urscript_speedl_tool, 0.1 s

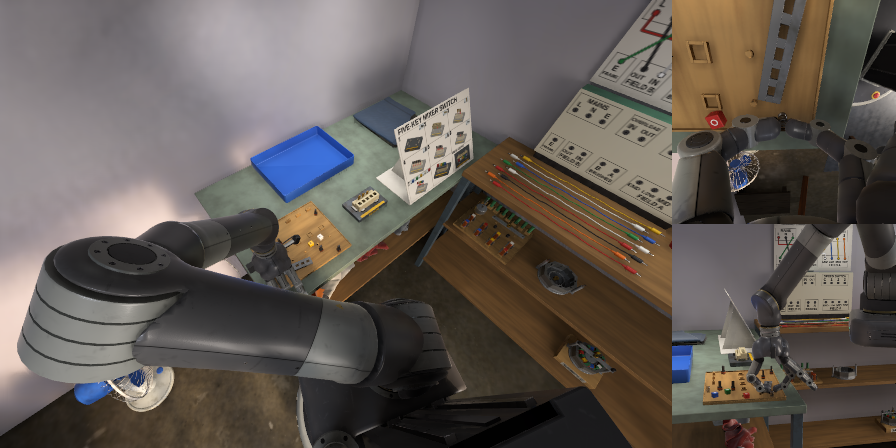R -181 804 342, 2 100 -4, 59 -4 -81, 4, tips 0 -16 159, 30 125 157, 0 12 161, -30 124 157. Camera 831, 0 82 57, 100 0 0

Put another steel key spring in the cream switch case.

speedl(in_tool([0.000, 0.000, 0.000, 0.00, 0.00, 0.00]), a=5)
rq_move(255)
set_thumb([0.000, 0.000, 0.000])
set_index([0.000, -0.027, 0.019])
set_middle([0.000, 0.000, 0.000])
set_ring([0.000, -0.021, 0.021])
